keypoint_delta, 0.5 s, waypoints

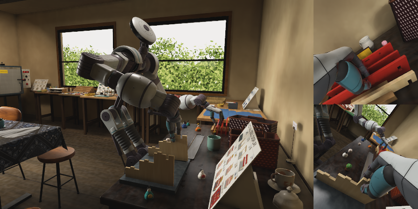R 98 342 1062, 8 98 17, 34 -19 92, 4, tips 22 44 153, 30 68 155, 6 69 154. L 533 420 1715, 21 97 -8, -91 22 34, 6, tips 22 -43 153, 30 -69 155, 6 -69 154. Base. Camera 496, 0 15 99, 100 -1 0

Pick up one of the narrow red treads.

R502500514498500492495504484t503516495i500489496m500495498 L501501500504499499493501503t502482494i499511495m500503498
